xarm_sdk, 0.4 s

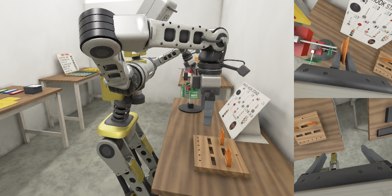R 348 -320 1069, 0 0 -100, 0 -100 0, 110. L 351 469 1048, 48 12 -87, 24 -97 0, 16. Base. Camera 286 -832 1277, -22 93 -31, 97 22 -1
right.set_servo_cartesian([348.1, -319.6, 1069.4, 180.0, 0.0, 0.0])
right.set_gripper_position(850)
left.set_servo_cartesian([351.5, 469.2, 1048.5, -179.7, -29.7, 13.7])
left.set_gripper_position(121)
base.move(0.0, 0.0, 0.0)

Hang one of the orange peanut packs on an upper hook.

right.set_servo_cartesian([348.1, -319.7, 1069.7, 180.0, 0.0, 0.0])
left.set_servo_cartesian([349.5, 486.4, 1049.2, -179.7, -29.7, 14.2])
left.set_gripper_position(111)
